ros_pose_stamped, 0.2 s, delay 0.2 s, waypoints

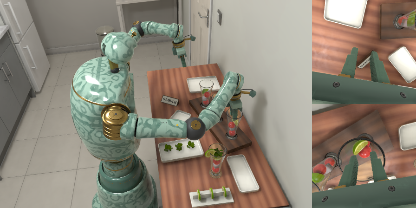R 623 -91 171, 11 1 -99, 0 -100 -1, 25. L 448 318 242, 18 0 -98, -1 -100 0, 25. Base. Camera 228 -1043 1083, 2 77 -64, 99 -9 -8
right_pose: {position: {x: 0.6227, y: -0.0914, z: 0.1713}, orientation: {x: -0.998, y: 0.002, z: -0.057, w: 0.005}}
right_gripper: {position: 0.0251}
left_pose: {position: {x: 0.4478, y: 0.3183, z: 0.2423}, orientation: {x: 0.996, y: -0.005, z: 0.092, w: 0.000}}
left_gripper: {position: 0.0247}
base: {forward: 0.0000, left: 0.0000, turn_left: 0.000}

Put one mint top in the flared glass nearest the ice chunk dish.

right_pose: {position: {x: 0.6164, y: -0.0914, z: 0.2193}, orientation: {x: -0.998, y: 0.002, z: -0.058, w: 0.005}}
left_pose: {position: {x: 0.4482, y: 0.3184, z: 0.2422}, orientation: {x: 0.996, y: -0.005, z: 0.093, w: 0.000}}
